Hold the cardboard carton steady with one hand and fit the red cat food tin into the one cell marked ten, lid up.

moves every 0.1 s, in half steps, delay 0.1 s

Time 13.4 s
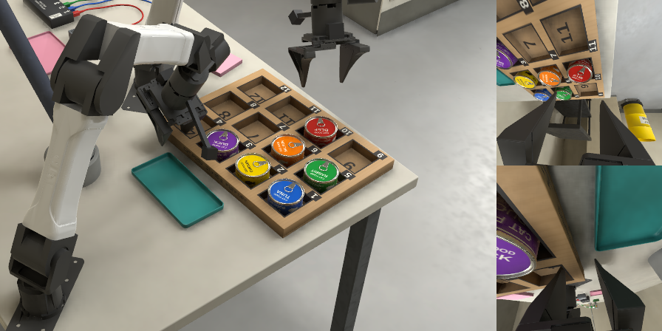C542 R471736536466585541427503432051 L544711545511590458597499524075

R531354470509498496500
R531370467509498496500
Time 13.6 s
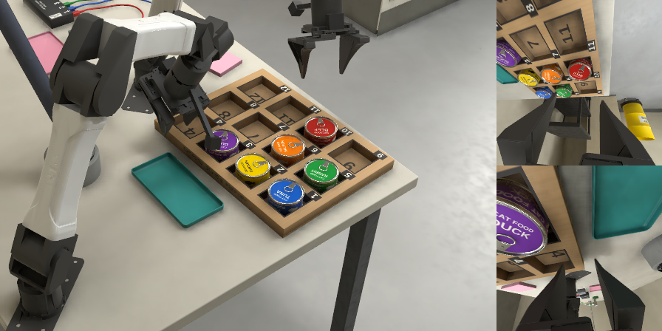C542 R475725535468584543427506432051 L543707546511590458597499524075

R524394467508498497500
R511424473504498499500
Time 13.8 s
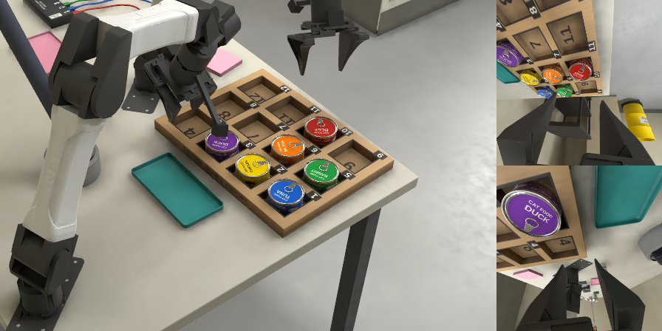C542 R477719534469584544426508433051 L543707547510590458597500523075

hold
hold
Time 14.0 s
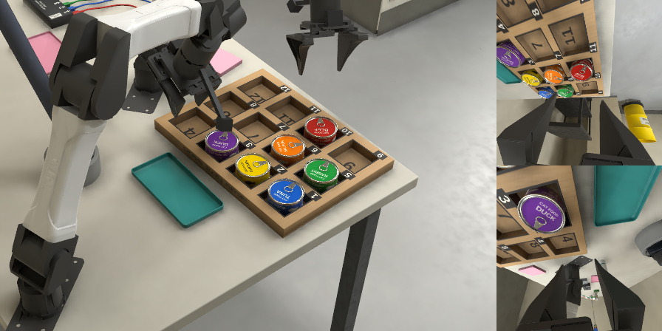C542 R479715532469584544426508433051 L542707547509590458597501523075

R494466494
hold
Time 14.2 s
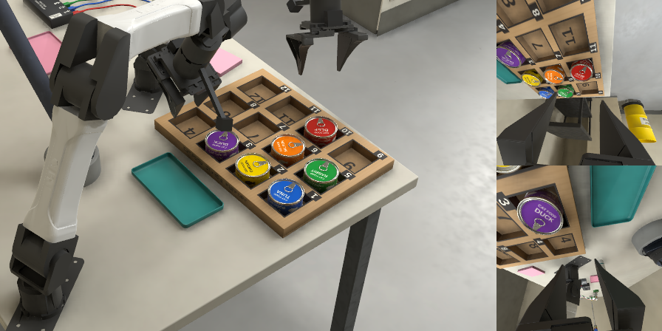C542 R478715531469585543426507433051 L542707547509591458597501523075

hold
hold
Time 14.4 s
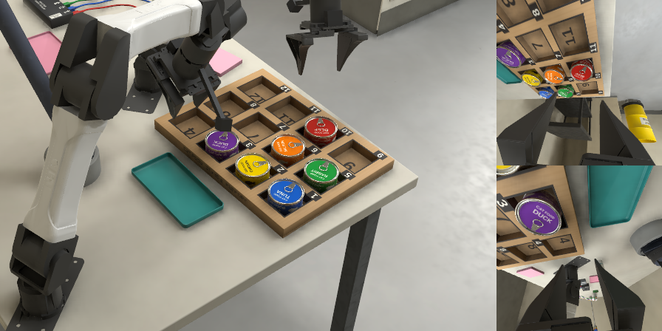C542 R478715531468585542426506433051 L542707547509591458597501523075

hold
hold
